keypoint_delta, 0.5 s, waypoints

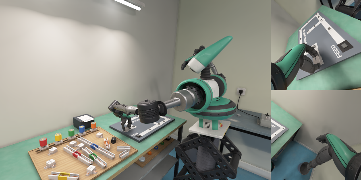R 517 84 1430, 0 100 0, -75 0 66, 96, tips 15 -12 123, 21 106 124, 4 106 125, -13 107 122, -28 104 102. L -51 495 968, 0 100 2, -61 2 -79, 23, tips 14 -27 124, 23 -65 124, 6 -66 123, -10 -43 56, -22 -42 51. Base. Camera 1351, 1 21 98, 100 -3 0

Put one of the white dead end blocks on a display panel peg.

R496500501501500500501501500 L498505499511500509493501486t505467487i498515495m500514495r500500500l500500500 B500500500
